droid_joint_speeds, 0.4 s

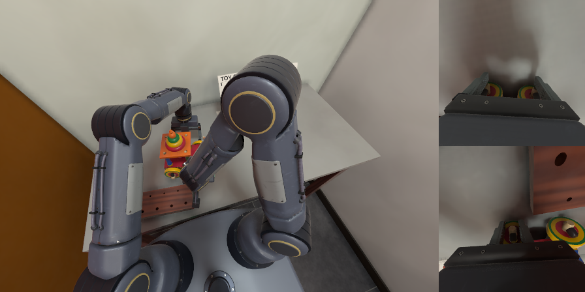R joints -50 40 -6 132 -76 31 128, 337 -31 30, 40 -9 -91, 23 97 0, 30. L joints -28 67 -9 58 -9 74 -164, 542 -19 36, -17 4 -98, -22 -97 0, 101. Torso joints 488. Base. Camera 41 -21 670, 54 -17 -82, -29 -96 0

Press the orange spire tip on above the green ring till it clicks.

[0.00, 0.00, 0.00, 0.00, 0.00, 0.00, 0.00, 0.73, 0.00, -0.01, 0.00, 0.02, 0.00, -0.01, 0.00, 0.08, 0.000, 0.000, 0.000, 0.000]
